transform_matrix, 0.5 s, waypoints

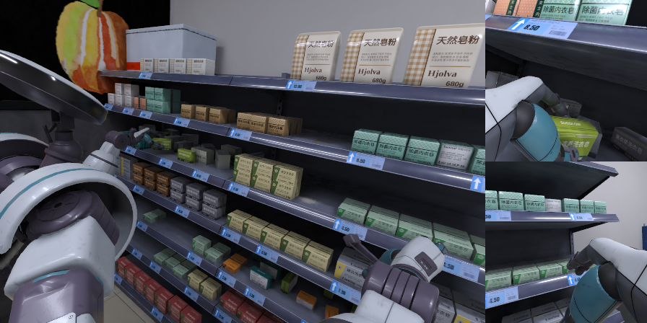R 530 -727 1165, 73 26 -63, 63 -60 49, 119, tips 21 -14 152, 30 130 154, 6 130 155. L 792 481 1189, 79 -40 -46, -60 -66 -45, 33, tips 21 -29 153, 31 -85 154, 6 -80 154. Base. Camera -99 -693 1501, 80 54 -26, 58 -81 10
right matrix: 0.251 0.632 0.733 0.530 0.755 -0.602 0.260 -0.727 0.606 0.488 -0.628 1.165; gripper: 0.119; thumb: 0.021 -0.014 0.152; index: 0.030 0.130 0.154; middle: 0.006 0.130 0.155
left matrix: 0.120 -0.604 0.788 0.792 -0.637 -0.656 -0.405 0.481 0.761 -0.454 -0.463 1.189; gripper: 0.033; thumb: 0.021 -0.029 0.153; index: 0.031 -0.085 0.154; middle: 0.006 -0.080 0.154
base: 0.000 0.000 0.000

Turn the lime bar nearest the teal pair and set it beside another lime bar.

right matrix: 0.252 0.632 0.733 0.530 0.755 -0.602 0.260 -0.727 0.605 0.488 -0.629 1.165
left matrix: -0.230 -0.811 0.538 0.803 -0.620 -0.304 -0.723 0.447 0.750 -0.500 -0.434 1.188; gripper: 0.018; thumb: 0.025 -0.055 0.146; index: 0.030 -0.071 0.151; middle: 0.006 -0.071 0.151
